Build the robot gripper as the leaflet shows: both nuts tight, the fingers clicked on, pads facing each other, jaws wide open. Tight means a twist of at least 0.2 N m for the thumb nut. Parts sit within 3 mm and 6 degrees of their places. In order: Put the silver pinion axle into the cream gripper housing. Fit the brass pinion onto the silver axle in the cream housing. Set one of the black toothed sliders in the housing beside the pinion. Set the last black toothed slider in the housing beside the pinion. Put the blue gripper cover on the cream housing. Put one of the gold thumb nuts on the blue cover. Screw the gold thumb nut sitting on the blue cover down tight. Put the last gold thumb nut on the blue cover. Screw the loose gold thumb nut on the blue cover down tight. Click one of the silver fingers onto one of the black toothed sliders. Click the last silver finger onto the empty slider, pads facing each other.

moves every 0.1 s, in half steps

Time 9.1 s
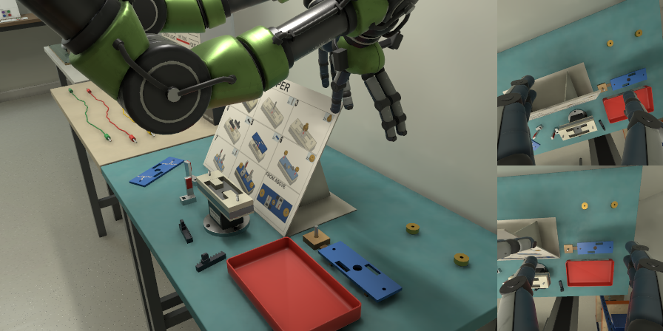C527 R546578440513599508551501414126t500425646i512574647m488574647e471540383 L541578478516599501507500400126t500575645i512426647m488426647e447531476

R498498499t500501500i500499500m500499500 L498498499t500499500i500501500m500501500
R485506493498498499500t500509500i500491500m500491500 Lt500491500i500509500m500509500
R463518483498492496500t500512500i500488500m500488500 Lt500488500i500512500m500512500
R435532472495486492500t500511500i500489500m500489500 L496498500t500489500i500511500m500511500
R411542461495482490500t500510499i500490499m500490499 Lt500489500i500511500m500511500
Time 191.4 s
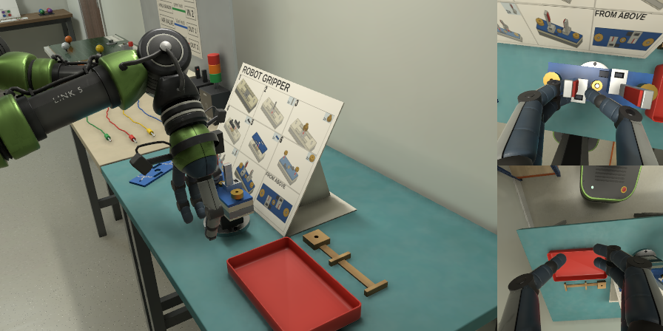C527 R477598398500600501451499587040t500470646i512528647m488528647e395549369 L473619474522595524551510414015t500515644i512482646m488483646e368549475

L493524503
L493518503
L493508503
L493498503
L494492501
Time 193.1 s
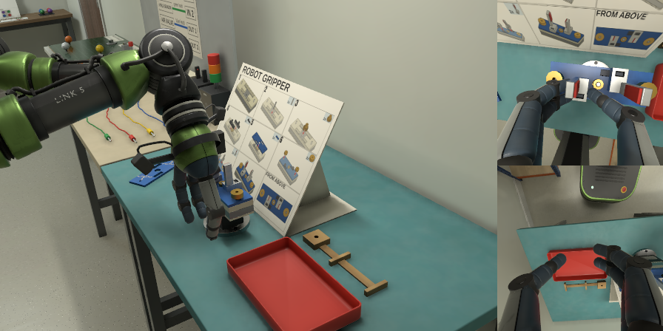C527 R477598398500600501451499587040t500470646i512528647m488528647e395549369 L472617474520595524551511414021t500519644i512481647m488481647e366549475

L499434502t500509501i500491500m500491500
L497424505498498499500
L489422521502496494500i500495500
L480428542503494488500t500503500
L469442570507490478500
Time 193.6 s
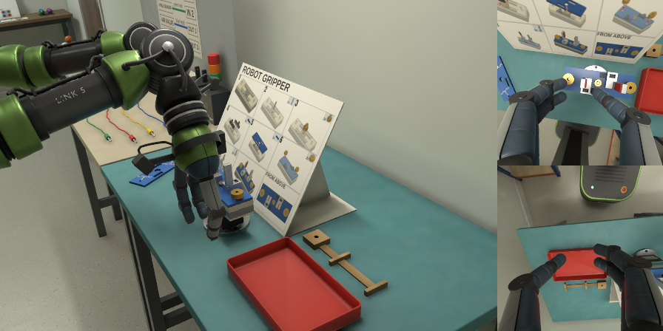C527 R477598398499600501451499587040t500470646i512528647m488528647e395549369 L471601478523594525552509415038t500528645i512472647m488472647e362549475

L460458591508486472500
L455476604511486469500
L455490604511486469500
L463502588510488473500
L472510565509490479500
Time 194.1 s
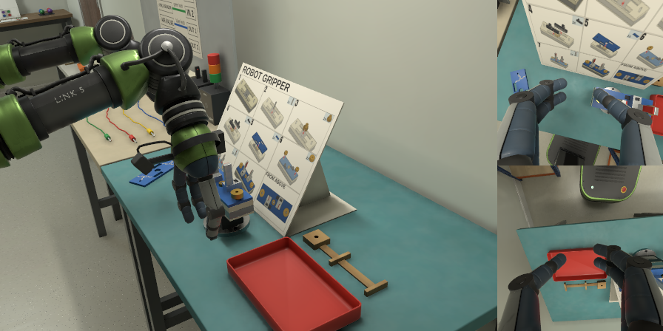C527 R477598398500600501451499587040t500470646i512528647m488528647e395549369 L462596499541585533562501421039t500529645i512472647m488472647e346548470

L485508538
L492504516503496495500
hold
hold
hold
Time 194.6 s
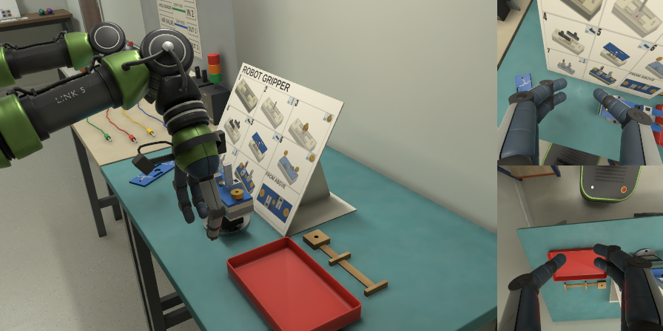C527 R477598398500600501451499587040t500470646i512528647m488528647e395549369 L461597505544582537564500423039t500529645i512472647m488472647e344547468

hold
hold
hold
hold
hold
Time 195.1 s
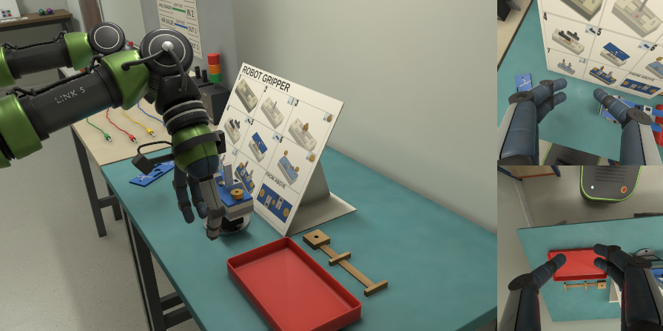C527 R477598398500600501451499587040t500470646i512528647m488528647e395549369 L461597504544582537564500423039t500529645i512472647m488472647e344547468

hold
hold
hold
hold
hold
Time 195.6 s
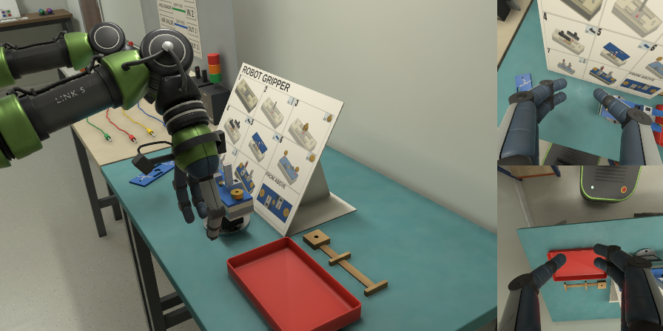C527 R477598398500600501451499587040t500470646i512528647m488528647e395549369 L461597504544582537564500423039t500529645i512472647m488472647e344547468

done
